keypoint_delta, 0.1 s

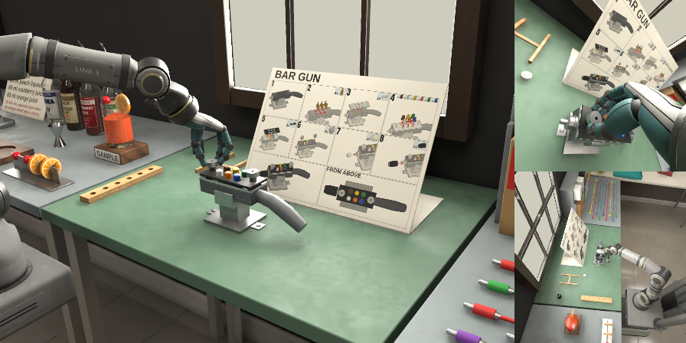R -112 380 1024, 0 100 0, 91 0 40, 20, tips 10 22 104, 21 53 105, 4 55 106. Base. Camera 1284, -2 37 93, 100 5 0

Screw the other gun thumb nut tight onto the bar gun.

R500497500495500498503500501t501500500i500502500m500503500 B500500500
